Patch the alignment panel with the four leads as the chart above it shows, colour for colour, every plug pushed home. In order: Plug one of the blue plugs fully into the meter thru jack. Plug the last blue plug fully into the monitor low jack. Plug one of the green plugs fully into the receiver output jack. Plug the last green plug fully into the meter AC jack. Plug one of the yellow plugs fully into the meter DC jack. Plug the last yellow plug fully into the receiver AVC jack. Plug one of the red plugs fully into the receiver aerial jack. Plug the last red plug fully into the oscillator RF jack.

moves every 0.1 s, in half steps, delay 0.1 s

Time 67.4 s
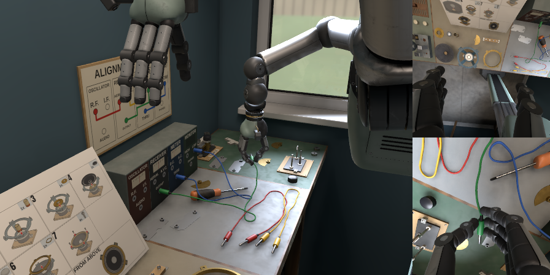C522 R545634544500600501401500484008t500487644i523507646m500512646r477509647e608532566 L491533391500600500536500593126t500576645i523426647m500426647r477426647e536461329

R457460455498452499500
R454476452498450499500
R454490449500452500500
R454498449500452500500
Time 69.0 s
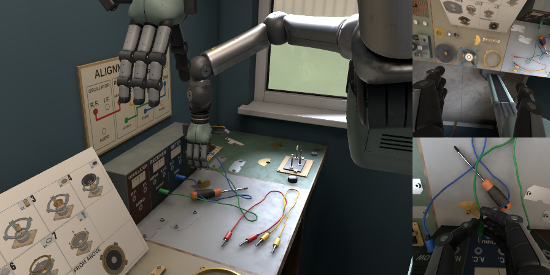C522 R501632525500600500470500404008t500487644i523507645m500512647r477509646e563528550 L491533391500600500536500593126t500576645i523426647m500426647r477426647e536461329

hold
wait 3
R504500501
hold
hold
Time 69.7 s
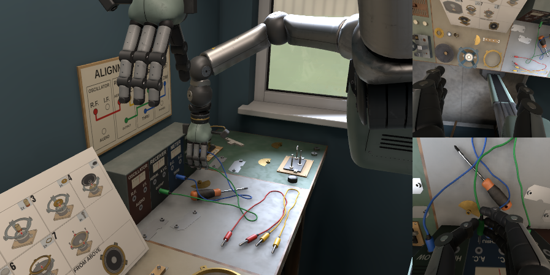C522 R501632526500600500470500405008t500487644i523507645m500512647r477509646e563528550 L491533391500600500536500593126t500576645i523426647m500426647r477426647e536461329

hold
R493498505500496500500
R485496511502494501500
R485498511502496501500
R489498506
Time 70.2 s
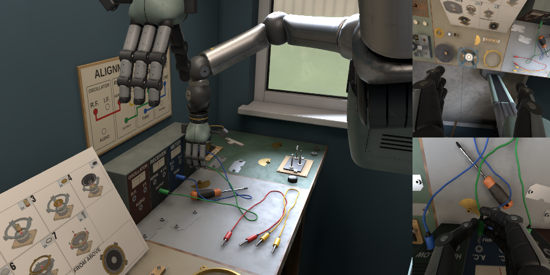C522 R499632527500600500472500404008t500487644i523506645m500512647r477509646e562528549 L491533391500600500536500593126t500576645i523426647m500426647r477426647e536461329

R490498505
R489498506
R489500506
R489500506
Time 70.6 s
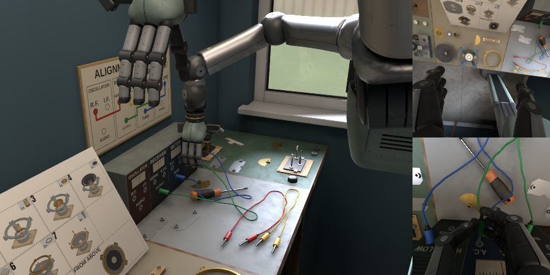C522 R496632529499600501473500404008t500487644i523506645m500512647r477509647e560528548 L491533391500600500536500593126t500576645i523426647m500426647r477426647e536461329

R489500506
R489498506
R490498505
hold
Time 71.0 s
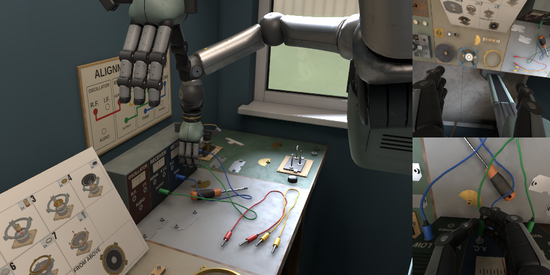C522 R494632530500600500473500404008t500487644i523506645m500513647r477509646e559528547 L491533391500600500536499593126t500576645i523426647m500426647r477426647e536461329

hold
hold
hold
R502498501t500518491
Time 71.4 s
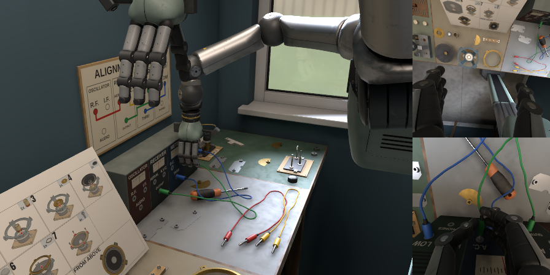C522 R493632530500600500473500404008t500487644i523506645m500513647r477509646e558528547 L491533391500600500536499593126t500576645i523426647m500426647r477426647e536461329

R503500500t500513494i500497498m500492497r500493497
R508502497500508503500t500502499i500505500m500499499r500502499e505496504
R514502493502516507500t500494501i500510501m500504500r500507500
R519504490502520507500t500493501i500510501m500504500r500508500
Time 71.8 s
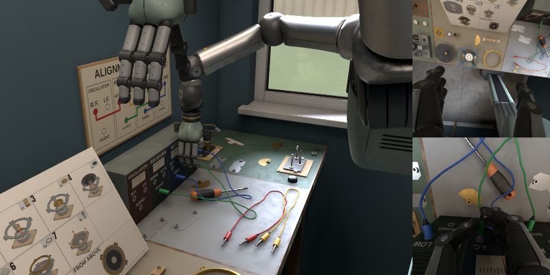C522 R494632529498600501469500405010t500487644i523510646m500514647r477511646e560528548 L491533391500600500536499593126t500576645i523426647m500426647r477426647e536461329

R519504490502518507500t500493501m500504500r500507501
R511500494502512504500t500496501m500502500r500503501
Rt500499500i500501500r500501500
Rr500499500
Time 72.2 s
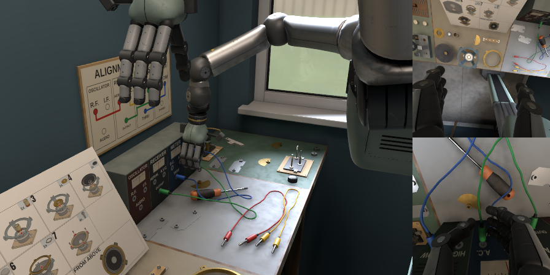C522 R496633528494600503459500409020t500480645i523518647m500518647r477518647e563528550 L491533391500600500536500593126t500576645i523426647m500426647r477426647e536461329

hold
hold
hold
Rt500502500i500498500m500498500r500498500
